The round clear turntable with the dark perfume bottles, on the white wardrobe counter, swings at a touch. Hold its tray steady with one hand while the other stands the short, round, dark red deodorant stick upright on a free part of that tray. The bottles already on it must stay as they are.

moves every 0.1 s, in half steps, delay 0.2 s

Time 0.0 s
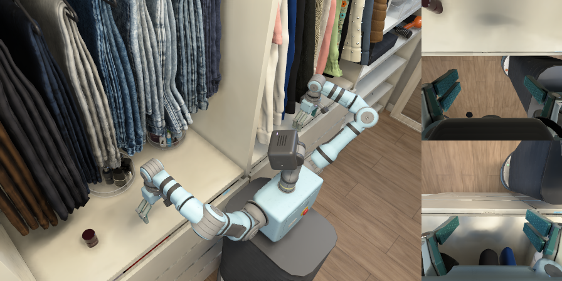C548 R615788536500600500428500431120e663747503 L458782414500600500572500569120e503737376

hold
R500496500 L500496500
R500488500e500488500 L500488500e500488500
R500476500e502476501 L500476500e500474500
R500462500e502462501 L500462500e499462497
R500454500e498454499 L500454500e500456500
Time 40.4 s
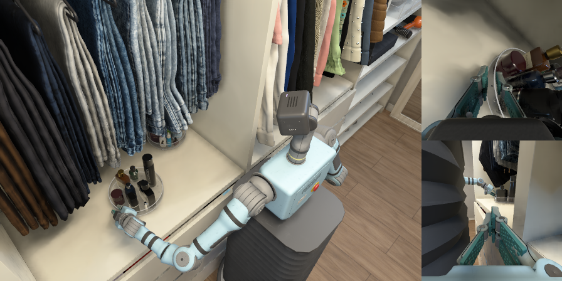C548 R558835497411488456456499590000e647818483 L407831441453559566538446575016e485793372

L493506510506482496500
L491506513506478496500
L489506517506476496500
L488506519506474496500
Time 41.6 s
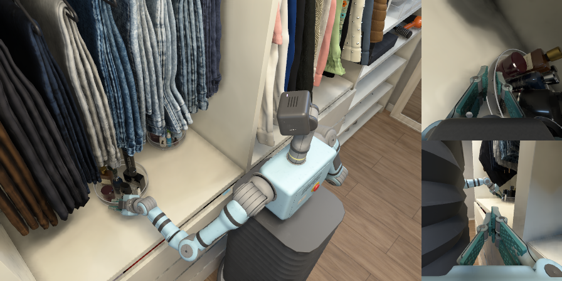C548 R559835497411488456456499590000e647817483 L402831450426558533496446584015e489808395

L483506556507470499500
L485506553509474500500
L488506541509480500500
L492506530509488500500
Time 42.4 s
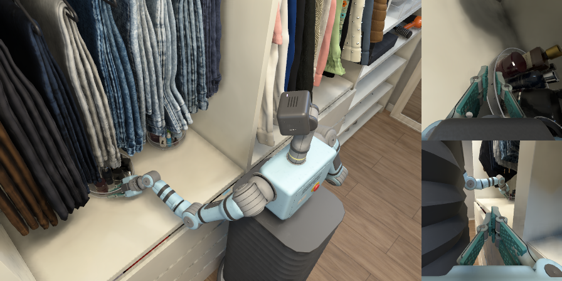C548 R559835497411488456456499590000e647817483 L397831463419558508470446579015e490807422

L498504504504500500525
L499500502502500501500
L497498501502500501500
L501496498
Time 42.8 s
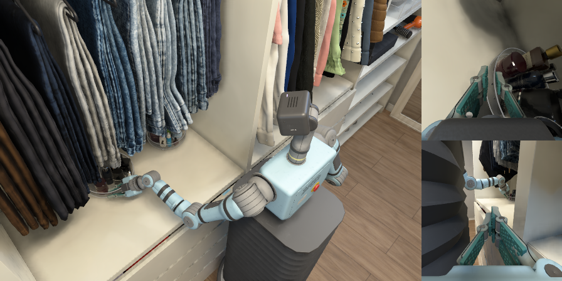C548 R558835497411488456456499590000e647818483 L397832464419558508470447579023e490807422

L503492495
R503500499 L506486492
L505482489
L507478486
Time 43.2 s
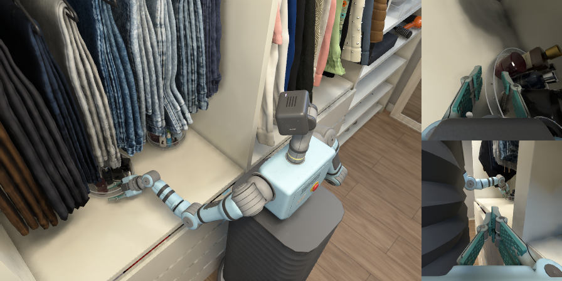C548 R558835497411488456456500590000e647818483 L397831463419558509470446579040e490808421

L519474471
L535472457
L548476448
L555484447
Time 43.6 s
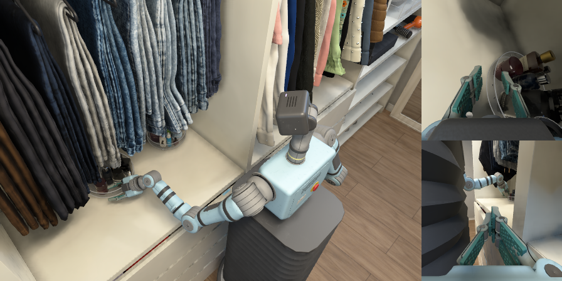C548 R558835497411488456456500590000e647817483 L401826459419558509470446579040e491810413

L558490446
L560492447
L558492446
L555492449
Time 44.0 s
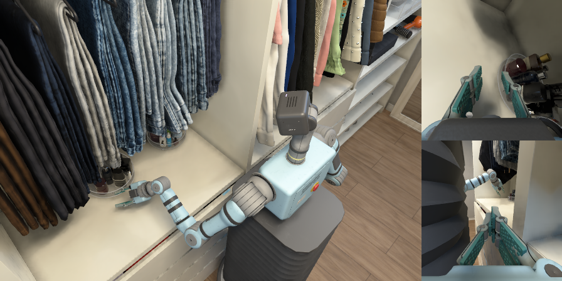C548 R558835497411488456456499590000e647817483 L411822449419558509470445578040e494812402

L534496468
L513500487
L501502498
hold
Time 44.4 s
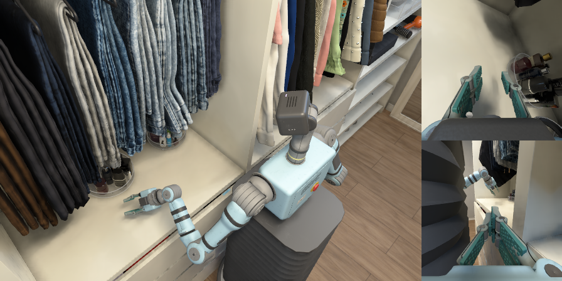C548 R558835497411488456456499590000e647817483 L422821439419557509470445578040e497811387

hold
hold
hold
hold
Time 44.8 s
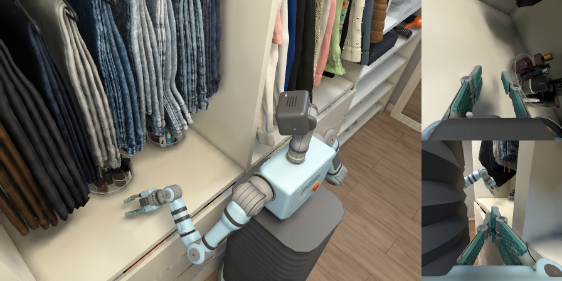C548 R558835497411488456456500590000e647817483 L421821440419558509470446579040e497811387

hold
hold
hold
hold
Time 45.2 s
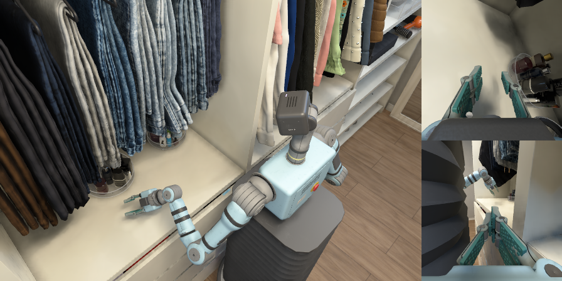C548 R558835497411488456456500590000e647817483 L421821440419558509470446578040e497811387

hold
hold
hold
hold
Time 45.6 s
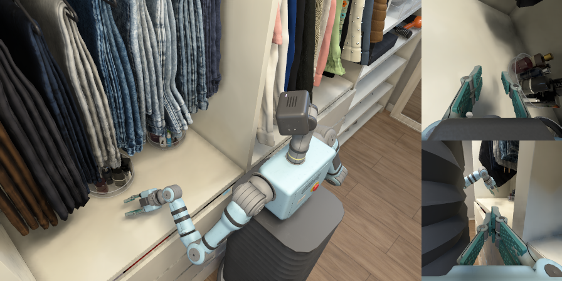C548 R558835497411488456456500590000e647817483 L421821440419558509470446578040e497811387

hold
hold
hold
hold
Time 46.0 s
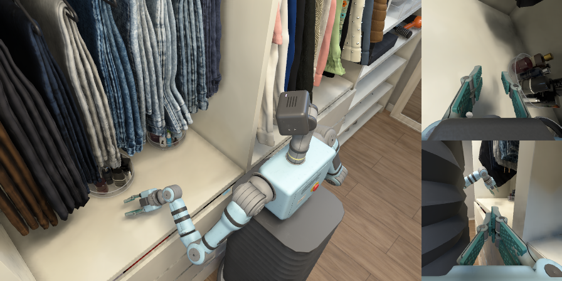C548 R558835497411488456456500590000e647817483 L421821440419558509470446578040e497811387

done
